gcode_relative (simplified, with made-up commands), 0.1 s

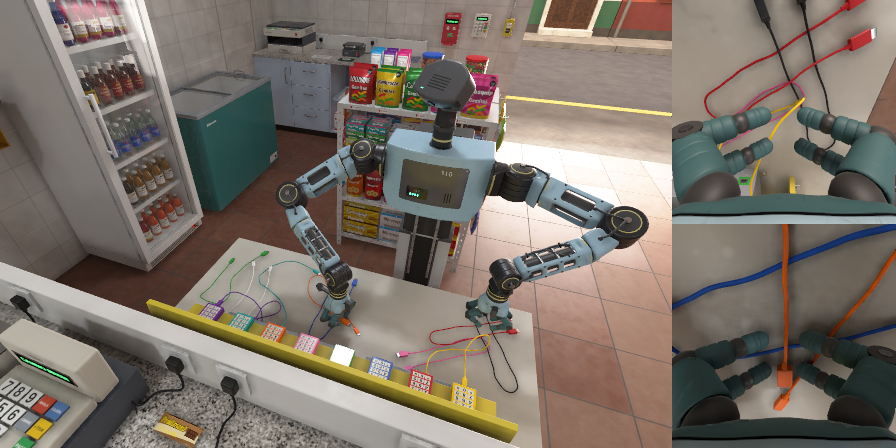R 376 -214 -6, 0 0 -100, -95 30 0, 25, tips 19 -21 109, 19 21 109, -19 21 109, -19 -21 109. L 308 246 95, 0 0 -100, -1 100 0, 21, tips 19 19 109, 19 -19 109, -19 -19 110, -19 18 110. Base. Camera 1117 54 1013, -75 -28 -61, -35 94 0

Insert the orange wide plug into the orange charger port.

T1 G91 G1 X0.3 Y-0.2 Z-2.4
